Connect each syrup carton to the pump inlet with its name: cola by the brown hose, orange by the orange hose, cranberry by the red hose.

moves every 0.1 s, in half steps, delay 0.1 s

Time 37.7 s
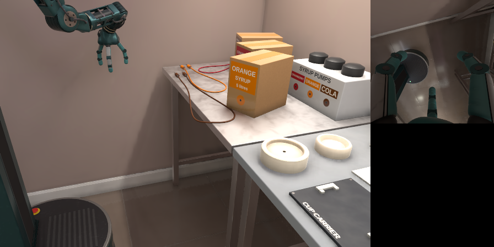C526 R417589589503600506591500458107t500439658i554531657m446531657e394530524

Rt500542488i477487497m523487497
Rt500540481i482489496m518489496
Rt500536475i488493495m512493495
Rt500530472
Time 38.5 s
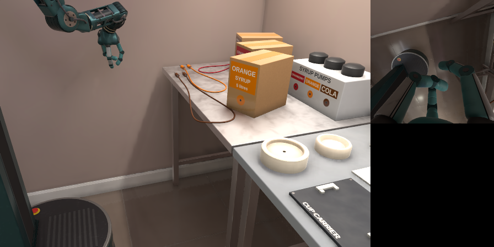C526 R417589589503600506591500458033t500526617i521512652m479512652e394530524

R478500501503494497500t500500494
R445500503509486494500t500499496
R416502501514478490500
R400500501518474488500
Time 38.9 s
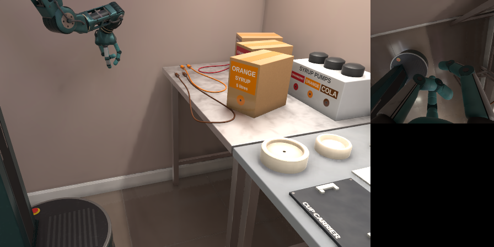C526 R413589590505599509592499462035t500529605i521512652m479512652e391532522

R393500501518472488500
R393498499518470490500
R395498498518470490500
R396498496520472489500t500500501
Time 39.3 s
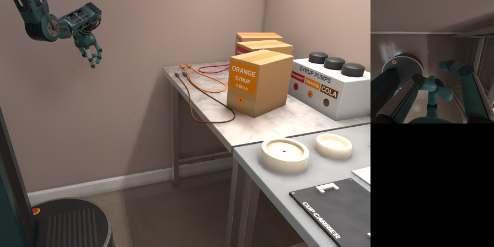C526 R391589590510597523598494481035t500529604i521512652m479512652e380537512

R396498496520472489500
R396496494518470490500t500501502
R400494493519472491500
R404494492519472491500
